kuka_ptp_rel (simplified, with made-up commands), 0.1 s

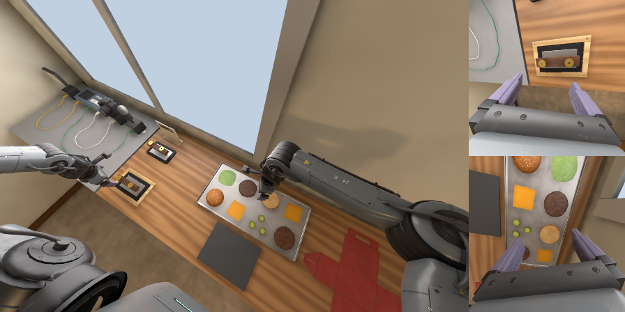R joints 88 7 -107 87 -69 -2 -120, 459 26 249, 3 7 -100, 94 34 5, 94. L joints 16 114 -78 109 -23 -11 -105, 173 691 218, 8 29 -95, -28 -91 -30, 94. Torso joints 714. Base. Camera 217 31 909, 42 23 -88, 47 -88 0

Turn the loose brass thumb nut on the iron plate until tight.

L: PTP_REL {A1 0.04, A2 0.74, A3 0.00, A4 1.33, A5 0.05, A6 -1.26, A7 0.38}
